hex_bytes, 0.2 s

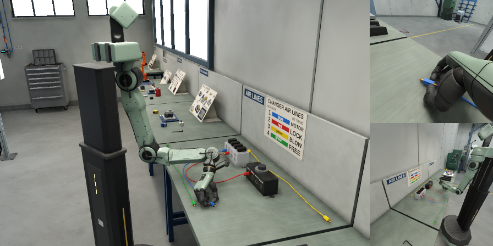R 106 851 1257, 26 89 -36, -77 -3 -64, 2, tips 23 39 127, 26 68 130, 8 52 83, -14 49 74. Base. Camera 848, -1 32 95, 100 3 0

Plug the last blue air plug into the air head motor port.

800800800800800800FFF7F67C481F7FB83981C8008027F08008077EB800800800
